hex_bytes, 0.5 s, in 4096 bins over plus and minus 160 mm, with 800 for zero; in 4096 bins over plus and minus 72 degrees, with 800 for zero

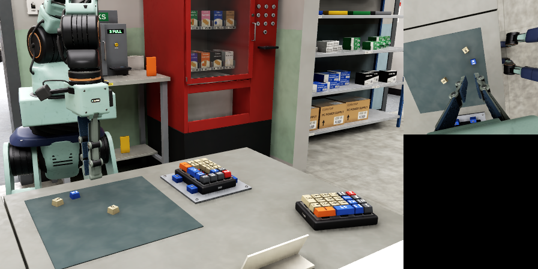R -233 318 827, 0 100 -1, -59 1 81, 22. Camera 385, 0 28 96, 100 0 0

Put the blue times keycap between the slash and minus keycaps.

9A98C291B8008017EDD72
